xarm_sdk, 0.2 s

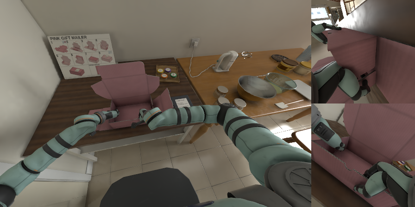R 447 0 51, -1 28 -96, 100 0 -1, 0, tips 16 25 104, 17 37 103, 4 37 103. L 549 158 37, 81 11 -57, -7 99 10, 0, tips 13 -29 91, 17 -41 91, 5 -38 53. Base. Head -11 43. Camera 154 -15 580, 59 -14 -79, -19 -98 3
right.set_servo_cartesian([446.8, -0.4, 51.3, -179.3, -16.1, 89.9])
right.set_gripper_position(0)
right.move_thumb(15.9, 25.5, 104.0)
right.move_index(17.4, 37.4, 102.9)
right.move_middle(4.2, 37.2, 103.2)
left.set_servo_cartesian([548.7, 157.7, 37.4, 169.8, 54.3, 175.4])
left.set_gripper_position(0)
left.move_thumb(13.4, -29.2, 91.0)
left.move_index(16.5, -41.0, 90.9)
left.move_middle(5.4, -38.0, 52.7)
base.move(0.0, 0.0, 0.0)
head.move(-11.0, 43.4)

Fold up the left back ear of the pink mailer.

right.set_servo_cartesian([444.3, -0.4, 69.8, -179.9, -15.8, 89.6])
right.move_thumb(15.9, 23.6, 103.9)
right.move_index(17.3, 37.9, 101.9)
right.move_middle(3.7, 36.8, 101.2)
left.set_servo_cartesian([550.9, 159.5, 31.6, 169.1, 55.4, 175.1])
left.set_gripper_position(2)
left.move_thumb(17.1, -46.2, 81.1)
left.move_index(19.2, -27.2, 80.4)
left.move_middle(5.4, -37.8, 52.9)
head.move(-10.8, 43.4)
